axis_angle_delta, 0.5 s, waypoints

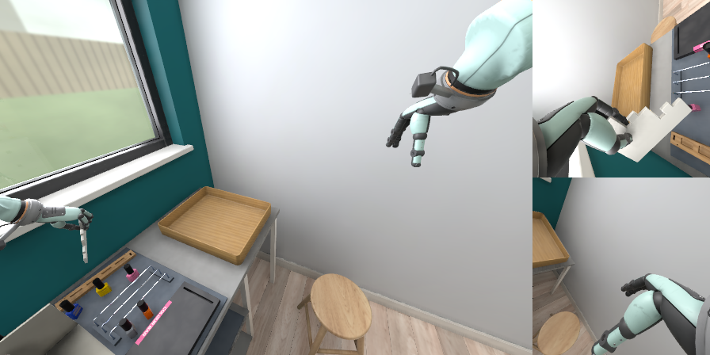R 505 -199 554, -1 0 -100, 100 0 -1, 81, tips 13 -10 103, 18 89 104, 3 90 105. L 428 655 284, 28 28 -92, -71 71 0, 2, tips 12 -32 103, 20 -46 106, 2 -47 107. Base. Head 9 27. Camera 130 19 695, 85 14 -51, 16 -99 -1

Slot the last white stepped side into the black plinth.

right position: -1.3 0.0 0.5; rotation: 0.07 -1.00 0.02 0.5
left position: -1.0 0.0 0.5; rotation: 0.14 -0.98 0.12 0.5; gripper: 0.1; thumb: 0.0 -0.1 0.2; index: -0.1 0.4 -0.1; middle: 0.0 0.3 -0.3
base: 2.4 0.3 -3.9
